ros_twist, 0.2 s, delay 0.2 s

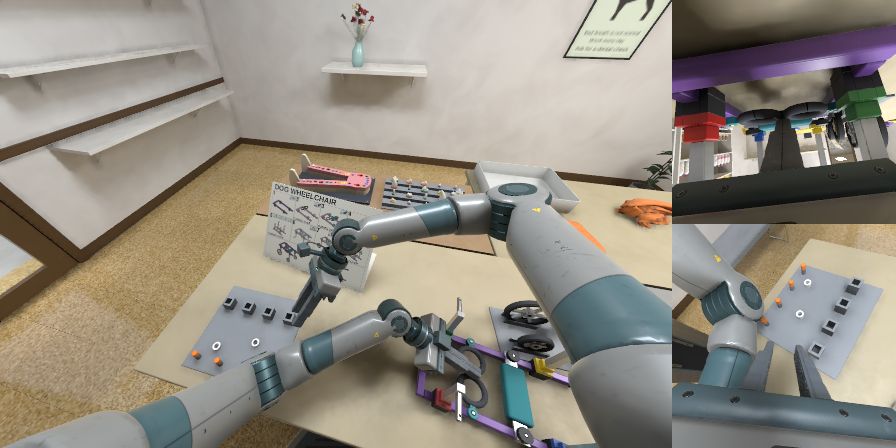R 407 99 132, -34 50 -80, 94 21 -28, 35. L 299 -353 43, -33 -81 -48, 93 -38 0, 0. Base. Head 0 43. Camera 138 -1 710, 73 0 -68, 0 -100 0

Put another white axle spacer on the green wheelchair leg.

right_twist: {linear: {x: -0.027, y: 0.169, z: -0.135}, angular: {x: 0.22, y: -0.30, z: 0.34}}
right_gripper: {position: 0.035}
left_twist: {linear: {x: 0.000, y: 0.002, z: 0.001}, angular: {x: 0.00, y: 0.00, z: 0.00}}
left_gripper: {position: 0.005}
cmd_vel: {linear: {x: 0.000, y: 0.000}, angular: {z: 0.00}}
head: {pan: 0.00, tilt: 0.00}
